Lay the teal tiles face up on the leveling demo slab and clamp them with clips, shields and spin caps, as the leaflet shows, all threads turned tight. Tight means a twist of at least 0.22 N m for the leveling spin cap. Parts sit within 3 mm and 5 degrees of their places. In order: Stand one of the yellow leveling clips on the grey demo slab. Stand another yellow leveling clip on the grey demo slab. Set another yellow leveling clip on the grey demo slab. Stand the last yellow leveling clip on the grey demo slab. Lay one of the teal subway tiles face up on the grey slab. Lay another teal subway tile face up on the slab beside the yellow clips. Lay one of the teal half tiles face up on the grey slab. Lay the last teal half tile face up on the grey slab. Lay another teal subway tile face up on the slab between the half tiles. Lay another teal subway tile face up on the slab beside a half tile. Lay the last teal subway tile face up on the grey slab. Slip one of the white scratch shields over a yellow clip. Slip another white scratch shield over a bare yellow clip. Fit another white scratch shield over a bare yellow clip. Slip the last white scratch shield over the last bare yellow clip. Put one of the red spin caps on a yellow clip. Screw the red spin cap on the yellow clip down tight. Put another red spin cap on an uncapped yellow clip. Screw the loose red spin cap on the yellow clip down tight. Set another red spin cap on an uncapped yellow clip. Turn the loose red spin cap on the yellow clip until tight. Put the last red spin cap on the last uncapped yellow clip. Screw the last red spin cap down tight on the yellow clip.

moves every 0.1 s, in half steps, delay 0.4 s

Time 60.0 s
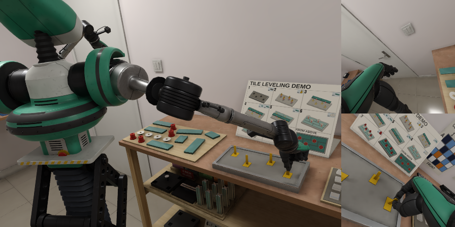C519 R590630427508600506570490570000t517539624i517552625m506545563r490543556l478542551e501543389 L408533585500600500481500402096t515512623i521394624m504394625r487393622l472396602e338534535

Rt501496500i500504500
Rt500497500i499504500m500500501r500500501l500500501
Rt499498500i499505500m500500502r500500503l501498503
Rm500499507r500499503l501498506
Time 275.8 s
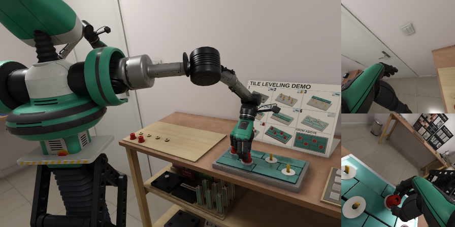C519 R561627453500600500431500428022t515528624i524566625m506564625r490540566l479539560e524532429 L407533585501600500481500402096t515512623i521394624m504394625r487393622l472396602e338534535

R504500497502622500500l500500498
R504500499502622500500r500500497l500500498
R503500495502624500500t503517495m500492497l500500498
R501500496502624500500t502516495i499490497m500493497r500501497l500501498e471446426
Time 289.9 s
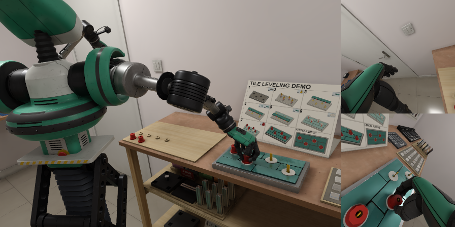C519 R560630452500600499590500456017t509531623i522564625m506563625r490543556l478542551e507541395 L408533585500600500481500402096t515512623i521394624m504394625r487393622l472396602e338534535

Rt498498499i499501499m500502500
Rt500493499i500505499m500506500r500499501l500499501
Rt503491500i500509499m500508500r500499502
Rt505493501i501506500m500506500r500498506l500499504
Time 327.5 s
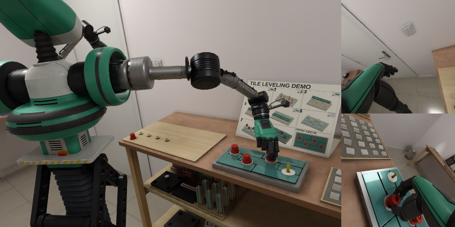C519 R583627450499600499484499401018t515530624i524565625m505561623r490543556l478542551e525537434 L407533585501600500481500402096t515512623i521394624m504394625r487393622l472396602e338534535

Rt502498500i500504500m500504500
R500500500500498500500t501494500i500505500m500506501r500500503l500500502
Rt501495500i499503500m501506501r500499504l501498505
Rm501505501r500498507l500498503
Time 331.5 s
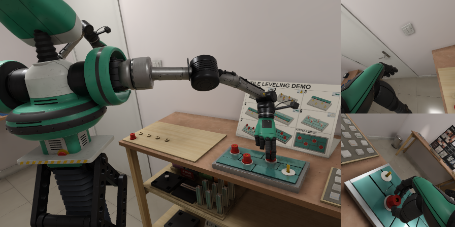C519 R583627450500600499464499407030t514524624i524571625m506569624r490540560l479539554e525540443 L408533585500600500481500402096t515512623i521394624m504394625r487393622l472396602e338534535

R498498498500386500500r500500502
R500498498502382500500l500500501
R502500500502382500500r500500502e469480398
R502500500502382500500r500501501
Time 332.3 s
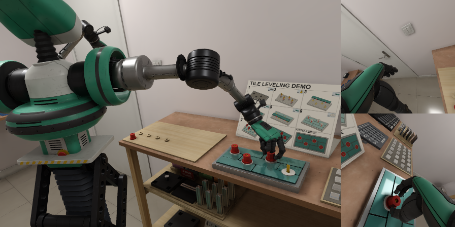C519 R583628449499600499570499428035t515522625i524572625m506572625r490539565l478539560e521532416 L407533585500600500481500402096t515512623i521394624m504394625r487393622l472396602e338534535

R502498498502428500500
R504498499502452500500
R504500499502460500500
R502500500500460500500e508478519
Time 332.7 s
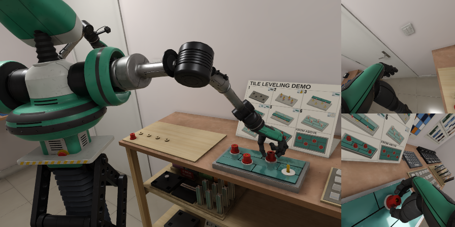C519 R584627449500600498600500503035t515522625i524572625m506572625r491540566l478539560e514526403 L407533585501600500481500402096t515512623i521394624m504394625r487393622l472396602e338534535

R502500498500460500500
R504498497502462500500
R502502500500464500500e524466569
R500502502500464500500
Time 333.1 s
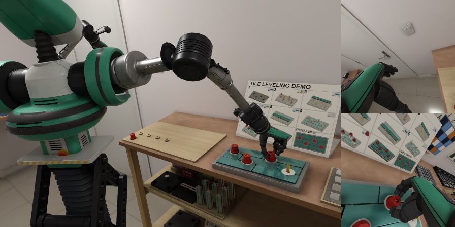C519 R584627449501600498592500538035t515522625i524572625m506572625r491540566l478539560e513521403 L408533585500600500481500402096t515512623i521394624m504394625r487393622l472396602e338534535

R498500502500462500500
R500498498500462500500
R500500500500462502500
R502500500500448500500t500506500i500495500m500495500
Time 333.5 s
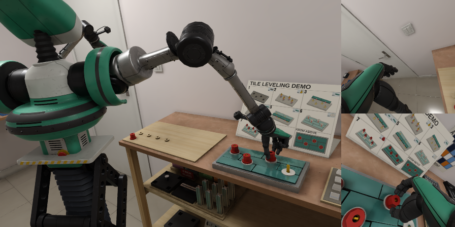C519 R585627449501600498579500562035t515522625i524572625m506572625r491540566l478539560e517514414 L407533585500600500481500402096t515512623i521394624m504394625r487393622l472396602e338534535

R503500504502418500500
R500500502500414500500t500506500m500495500
R498500498498444502500t500502500i500495500m500495500
R500500500500478502500t500502499i500499500m500499500
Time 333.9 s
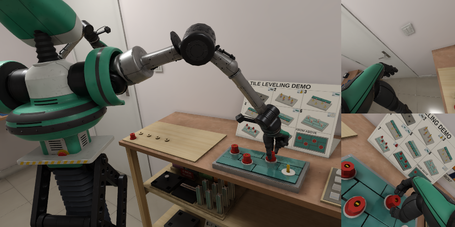C519 R585627449501600499558500581035t515522625i524572625m506572625r491540566l478539560e519514420 L407533585500600500481500402096t515512623i521394624m504394625r487393622l472396602e338534535

R500500500500500500500t500510497i499496499m500497499r500500498l501500499
R500500500500526500500t501518494i499493497m500495497r500500497l501500497
R500498500502568500500t501522493i498490497m500492496
R500500498502588500500t502520494r500500497
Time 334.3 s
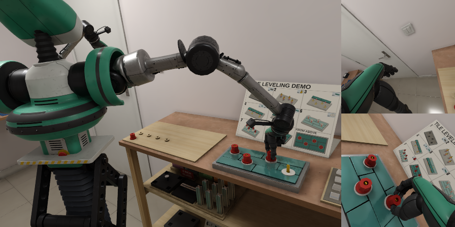C519 R585627449501600499515501599024t515527625i524566626m506565625r491540566l478539560e522523424 L408533585500600500481500402096t515512623i521394624m504394625r487393622l472396602e338534535

R497500496500576500500t504519494i498489497r499500497l500500497
R497500496498554500500m499494498
R500500498500544498500t504516495i499490497m499495498r500500497
R500498500500544498500t504512497i499492498m500497499r500501497l501501498
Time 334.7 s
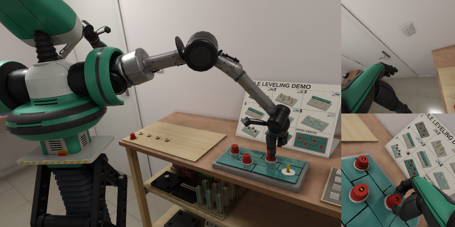C519 R585627449501600499543500590019t514531623i524566625m506563624r491540564l479539557e522519423 L408533585500600500481500402096t515512623i521394624m504394625r487393622l472396602e338534535

R500498498500542500500t504513496l501501498
R500498498500538500500t504516496i498491498m500496499r500501497l500501498
R498500500500534500500t504513496i498492498m500497499l500500498e473548428
R496500503500532500500r500501498l500501498
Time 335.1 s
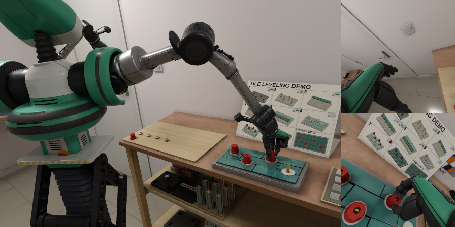C519 R584627449502600499574499567019t514531624i524566625m506563624r490540560l479539555e519514418 L407533585500600500481500402096t515512623i521394624m504394625r487393622l472396602e338534535

R498500502500532500500
R500500502500532500500r499501499l500501499
R500500500500532500500
R498502500500536500500t504514496i499490497m500496499r499501499
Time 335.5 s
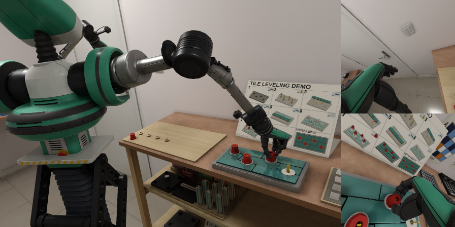C519 R584628448501600499589500545019t515531624i524567625m506563624r490541557l479540552e514520404 L407533585501600500481500402096t515512623i521394624m504394625r487393622l472396602e338534535

R498502500498564500500t504512497i499491498m500497499
R496502503498594500500t504513496m500496499
R496502503498610500500t504516495i498490497m500495498r500501500
R497504505500614500500t504518494i498489496
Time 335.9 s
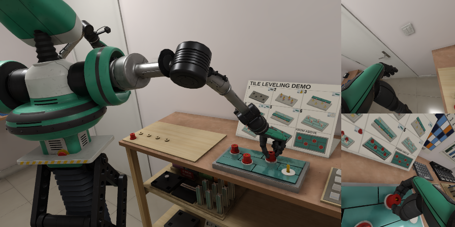C519 R584628448501600499597500523019t515531624i524567625m506563624r490542556l478542551e511525399 L407533585500600500481500402096t515512623i521394624m504394625r487393622l472396602e338534535

R499504504498614500500i498488496m500494498
R499502504498616502500t504519494
R501502504498616502500
R501502504498614500500
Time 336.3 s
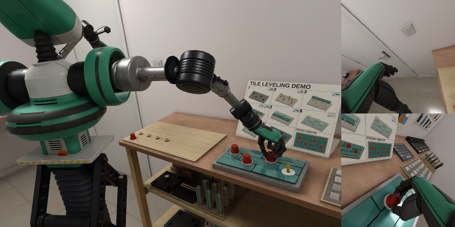C519 R583628448500600499592500460019t515531624i524566625m506563624r490543556l478542551e514531403 L407533585501600500481500402096t515512623i521394624m504394625r487393622l472396602e338534535

R502502502498614500500
R502502500498608500500t504514496i498491498m499496499
R502500500500576500500t501505499i499497500m500499500
R500500500500536500500t500499500i500501500m500501500
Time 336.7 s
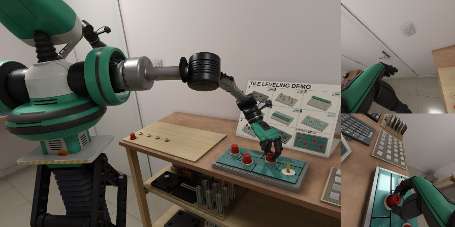C519 R583628449500600499534499406019t515531624i525566625m506563624r490543556l478542551e522535420 L407533585501600500481500402096t515512623i521394624m504394625r487393622l472396602e338534535

R500500498502508502500i500501500m501502500
R500498498502496500500t501499500i500502500m500502500
R502498498500494500500t501498500i500503500m500503500
Rt501495500i500505500m500505500r500499501l500499501
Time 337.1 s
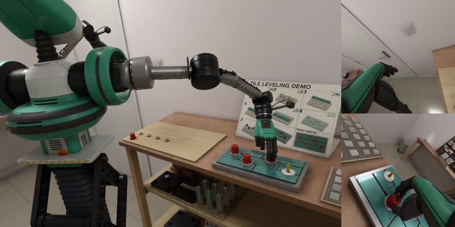C519 R583628450500600499473499404020t514530624i524566625m506563624r490543556l478542551e525538440 L408533586500600500481500402096t515512623i521394624m504394625r487393622l472396602e338534535

R500500500t501494500i500503500m500505501r500500503
Rm500505501r500499504l501498505
R500500500500492500500t500498500r500497505l501499504
R500500498502450500500r500498506
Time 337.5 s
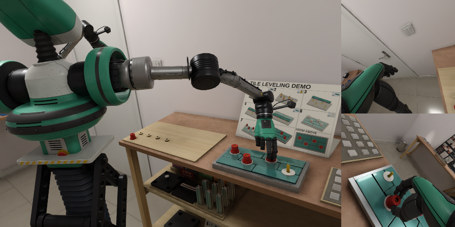C519 R583628449500600499474499403026t514527624i524569625m506566624r490543556l478542551e525538440 L407533585500600500481500402096t515512623i521394624m504394625r487393622l472396602e338534535

R500500498502406500500i499501500l500499505
R500498498502380500500r500501503
R500498498502374500500r500500502l501499502
R500500498502374498500r500500502l501500501
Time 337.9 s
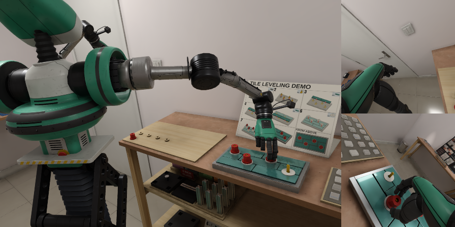C519 R583628449500600499479499402035t515522624i524571625m506571625r490541561l479540555e525538440 L408533585500600500481500402096t515512623i521394624m504394625r487393622l472396602e338534535

R500500498500374498500t500503500i500498500m500498500
R502500500500374500500t500505500i500496500m500495500
R502500498500382500500i500496500
R500498498502420500500t500504500i500496500m500495500
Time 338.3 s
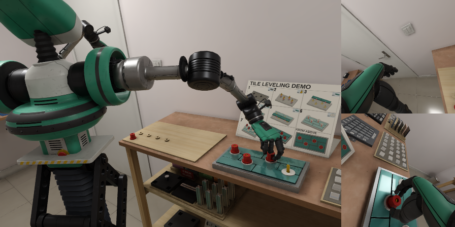C519 R583628449499600499557500418035t515522624i523572625m506571625r490541565l479539559e522534420 L407533585500600500481500402096t515512623i521394624m504394625r487393622l472396602e338534535

R500498498502462500500t500504500i500496500m500495500
R502500500502492500500i500495500
R502502500502512500500i500499500m500499500
R498502500500548500500t501510497i499496498m500497498r500500498l500501498
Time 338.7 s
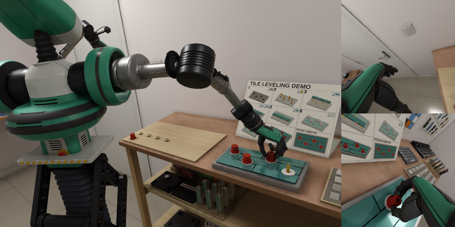C519 R583628449500600498599500488027t515526624i523568625m506567625r490541566l479539559e515527404 L407533585500600500481500402096t515512623i521394624m504394625r487393622l472396602e338534535

R496502501500582500500t502519494i499493497m499493496r500500497l500500497e521528533
R496502503500602500500t502520493i499490497m499492496l501500497
R498502502498608500500t503519494i499489497m499491497r500500497l501500497
R498502502498608500500r500500497
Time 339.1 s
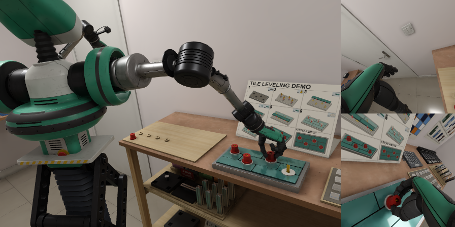C519 R584628449500600499599500490023t515527625i524566626m506564625r490541566l479539559e513526403 L408533585500600500481500402096t515512623i521394624m504394625r487393622l472396602e338534535

R498502502498608502500l500500498
R498502502498608502500t505518494r500500497l500500498
R500502502498608502500
R500502502498608500500r500501497l500501498
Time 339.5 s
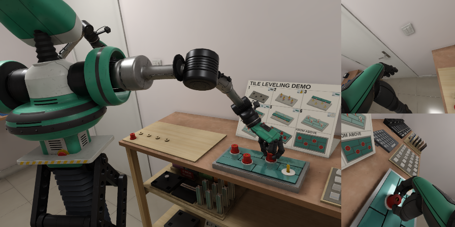C519 R583628449500600500570500428019t513531623i524566625m506563624r490540562l479539556e519531412 L407533585500600500481500402096t515512623i521394624m504394625r487393622l472396602e338534535

R500500502498600500500t503514496i498492498m500495498r500500498
R500500502500568500500t501505499i499497499m500498499r500500501l501500500
R500500500500532500500t500499500i500501500m500501500l500499501
R500498498500506500500t500499500i500501500m500501500
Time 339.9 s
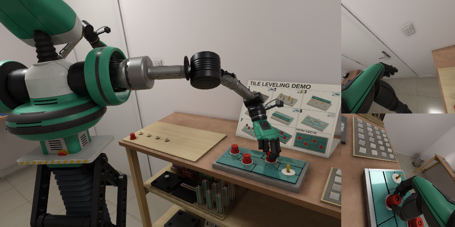C519 R583628450500600500502500400018t514531623i524566625m505562624r490540559l479539554e524535430 L407533585501600500481500402096t515512623i521394624m504394625r487393622l472396602e338534535

R500496498500496500500t500498500i500502500m500502500
Rt500498500i500502500m500503500
Rt500495500i500505500m500506500r500500501l500500501
Rt501495500i500504500m500506500r500500502l501500502
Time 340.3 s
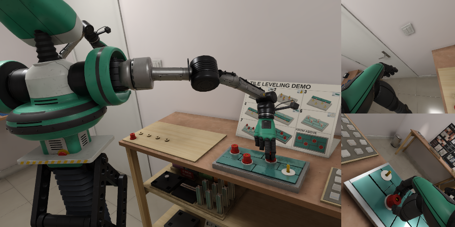C519 R583628450500600499462500408021t514529624i524567625m505563624r490540560l479539553e525540444 L408533585500600500481500402096t515512623i521394624m504394625r487393622l472396602e338534535

Ri500502500r500500504
R500500498500492502500m501503501
R499500494500452502500r500501503l500500502
R499500494500410500500t501499501r500500502
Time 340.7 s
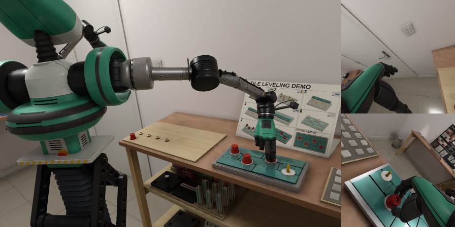C519 R583628450500600500464500407029t514525624i524570625m505568624r490540560l478539554e525540443 L408533585500600500481500402096t515512623i521394624m504394625r487393622l472396602e338534535

R499498496502386500500r500500502l500500502
R500498498502382500500l500500502e480482392 Le500500500
R502498498502382498500
R500502500502382498500l500500502
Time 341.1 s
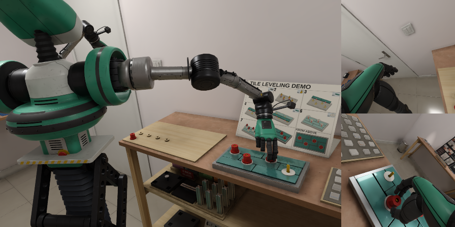C519 R583628449499600499484499401034t514523624i524571625m506572625r490541564l479539556e525538440 L408533585500600500481500402096t515512623i521394624m504394625r487393622l472396602e338534535

R502500498500380498500
R502500498500380500500e460474420
R502500498500382500500
R502500498502388500500
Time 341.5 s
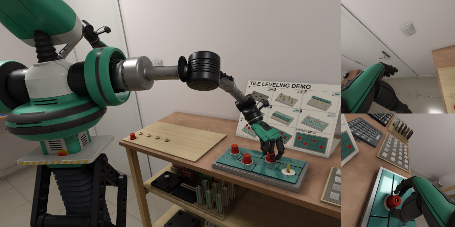C519 R583628449500600499562500422035t515522625i524571625m506572625r490540566l479539559e521534418 L407533585500600500481500402096t515512623i521394624m504394625r487393622l472396602e338534535

R501498496502414500500
R504496497502446498500
R504498499502464500500
R504500499502468500500
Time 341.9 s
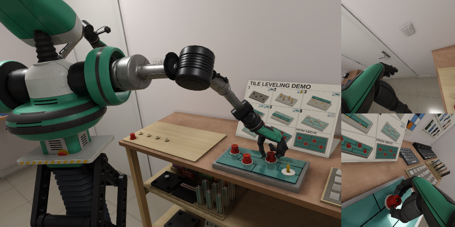C519 R583628449500600498600500493035t515522625i524571625m506572625r490540566l479539560e514528403 L407533585501600500481500402096t515512623i521394624m504394625r487393622l472396602e338534535

R502500500502468500500
R500500500500468500500
R502500498500470500500
R502500500500466500500
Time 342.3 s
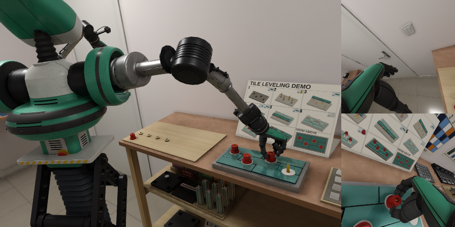C519 R584628449500600499595500533035t515522625i524571625m506572625r490540566l479539560e512523401 L408533585500600500481500402096t515512623i521394624m504394625r487393622l472396602e338534535

R502500502500458500500
R500502502500454500500e518492547
R500500500500452500500
R500498498500452500500t500502500m500499500
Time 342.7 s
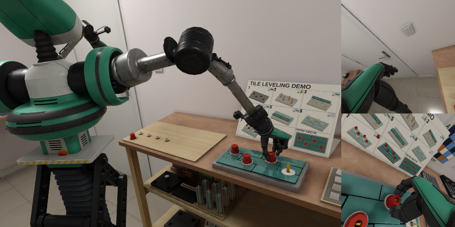C519 R584628448501600499585500553035t515522625i524571625m506572625r490540566l479539560e515518407 L407533585500600500481500402096t515512623i521394624m504394625r487393622l472396602e338534535

R500498500500434500500t500506500i499496501m500495500
R501500504500408500500
R500502502500418502500t500506500i500496500m500495500
R500502498500454502500t500501500i500494500m500495500
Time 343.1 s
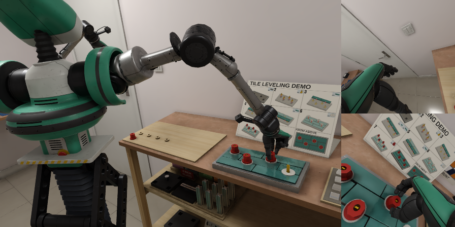C519 R585627449502600499563500578035t515522625i524571625m506572625r490540566l479539560e519515417 L408533585500600500481500402096t515512623i521394624m504394625r487393622l472396602e338534535

Rt500505498i500497499m500498499l500500499
R498500500500504500500t500512496i499494498m500496498r500500498l501501498
R498500500500540500500t501520493i499492497m499494496r500500497l501500497
R500500498500584500500t502520494i499490497m499493497l501501497
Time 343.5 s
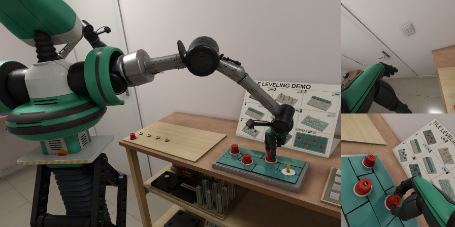C519 R585627449501600499515500599025t516527625i524567626m506566625r490540566l479539560e522523423 L408533585500600500481500402096t515512623i521394624m504394625r487393622l472396602e338534535

R499498496500590500500t503520494i499490497m500493497r500500497
R497498496500568500500m500494498r500500497l500500498
R498500498500548500500t504518494i498489497l500500498
R498500500500542500500t504514496i498491498m500495499r500500497l500500498
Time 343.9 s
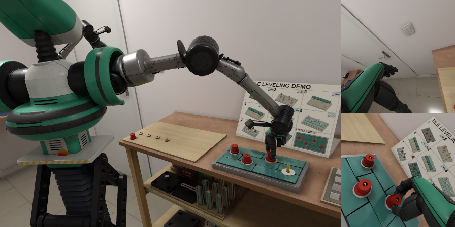C519 R585628449501600499530500596019t514530623i524566625m506563624r490540564l479539557e522523423 L408533585500600500481500402096t515512623i521394624m504394625r487393622l472396602e338534535

R498500498500540500500t504512497i498492498m500496499l500501498
R498498498500540500500t505512497r500501497l500501498
R498500498498542500500l500501498e474534430
R498500500498544500500r499501498l500501498e472544432
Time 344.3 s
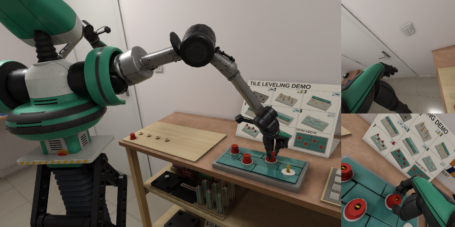C519 R584628449501600500570500571019t513531623i525566625m506563624r491540561l479540555e519515418 L408533585500600500481500402096t515512623i521394624m504394625r487393622l472396602e338534535

R498502500500544500500e481538455
R498502500500544500500t504514495i498490497r499501499l500501499
R498502500500544500500t504516495i498489497m500495498
R496504503498558500500t504518494i498488497m500494498r500501499
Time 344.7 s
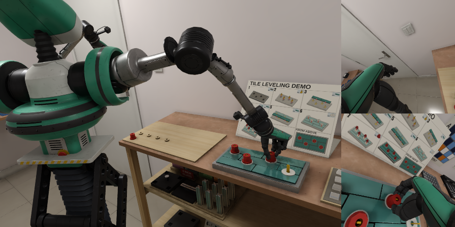C519 R584628448500600499588500548019t515530624i524566625m506563624r491541558l479541552e515518408 L408533585500600500481500402096t515512623i521394624m504394625r487393622l472396602e338534535

R496504503498586502500r500501499
R496504503498610502500i498488496
R497504505498620500500
R497504505498622500500
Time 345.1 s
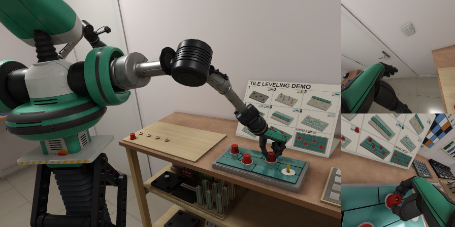C519 R583629448500600500598500518019t515531624i524566625m506563624r490542556l478542551e512524401 L407533585500600500481500402096t515512623i521394624m504394625r487393622l472396602e338534535

R499504504498620502500
R498502502498600502500t502510497i498493498m500497499
R500502502498562502500t500501500i500499500m500499500
R502500500t500499500i500501500m500501500
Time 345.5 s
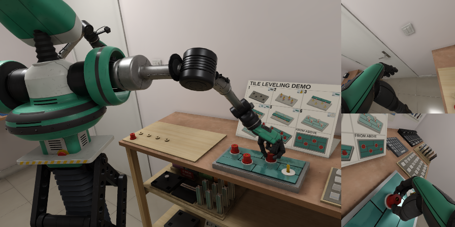C519 R583629449500600500584500445019t515531624i524566625m506563624r490543556l478542551e517530407 L407533585501600500481500402096t515512623i521394624m504394625r487393622l472396602e338534535

R502498498500502500500t500499500i500502500m500502500
R500498498500494500500t501499500i500503500m500503500
R500500500t501498500i500503500m500503500
Rt500495500i500504500m500506501r500498502l500499501
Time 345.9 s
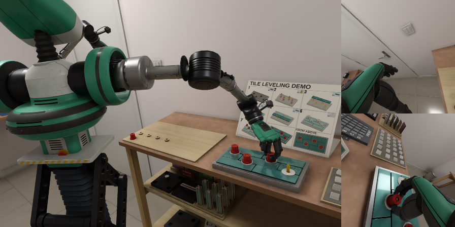C519 R583629449500600499539500408020t514529624i524566625m506563624r490543556l478542551e522534422 L408533585500600500481500402096t515512623i521394624m504394625r487393622l472396602e338534535

Rt500494500i500502500r500498506l501498505
Rm500504501r500500505l500499503
R500498500500478500500t500498500i499500500m500502500r500499503l501498506
R504498497500434500500r500500502e482492442
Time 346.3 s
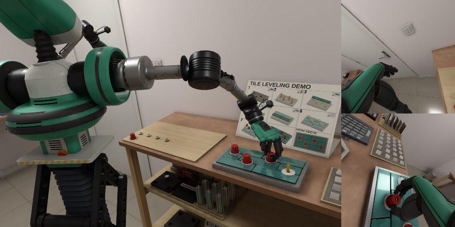C519 R583629449500600499541500409026t515527624i524570625m506566624r490543556l478542551e522534422 L407533585500600500481500402096t515512623i521394624m504394625r487393622l472396602e338534535

R503498495500398498500m500501500r500500502
R502498498502382498500r500500502l500500502
R502498498502380500500r500500502
R502500498502380500500r500500502l500500501e463474436
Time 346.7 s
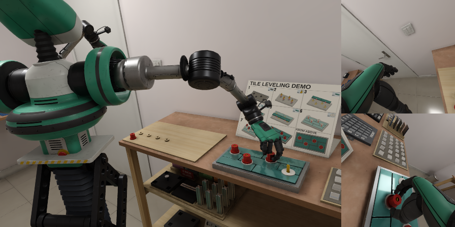C519 R583629449499600499550499414034t515522624i524571625m506571625r490541561l478540556e522534421 L408533585500600500481500402096t515512623i521394624m504394625r487393622l472396602e338534535

R502500500502392500500r500500502
R500498500502420498500
R502496502502444498500
R502498502502454500500r500500501
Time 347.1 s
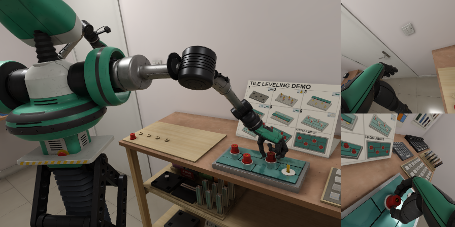C519 R584629448500600499597500477035t515522624i523571625m506572625r490541564l478539559e516529406 L407533585501600500481500402096t515512623i521394624m504394625r487393622l472396602e338534535

R502500500500456500500
R502500500500456500500
R502500500500458500500
R500500502502460500500
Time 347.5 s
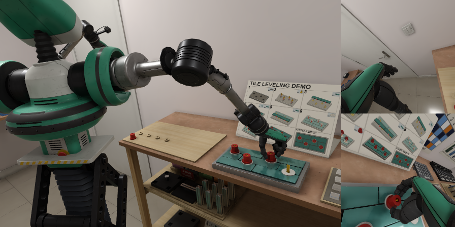C519 R584629449501600499595500530035t515522624i523571625m506572625r490541565l478539559e512524401 L408533585500600500481500402096t515512623i521394624m504394625r487393622l472396602e338534535

R498502502502460500500e517490545
R500500500500458500500
R500500500500458502500
R502498500500450500500t500503500i500497500m500497500
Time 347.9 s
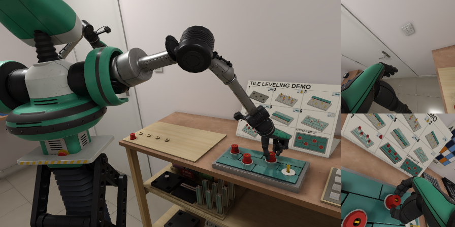C519 R585628449501600499582500557035t515522624i523571625m506572625r490541566l478539559e516517410 L407533585500600500481500402096t515512623i521394624m504394625r487393622l472396602e338534535

R500500502500424500500t500504500i500496500m500496500
R500500502500410500500m500496500
R498504500500436502500t500504500i500496500m500496500
R500504500500472502500i500496500m500496500
